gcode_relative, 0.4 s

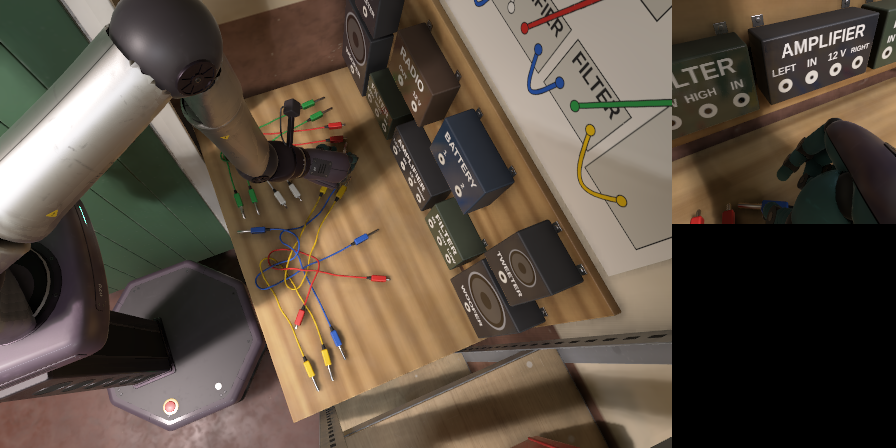R 608 145 63, 44 46 -77, 72 -69 0, 12, tips 15 28 124, 15 66 125, 6 44 74, -10 40 66, -21 39 60. Base. Camera 404 -233 892, 15 27 -95, 92 -38 4

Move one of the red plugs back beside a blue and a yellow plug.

G91 G1 X-4.1 Y0.7 Z0.1 A-0.5 B0.6 C-2.0 S12.3
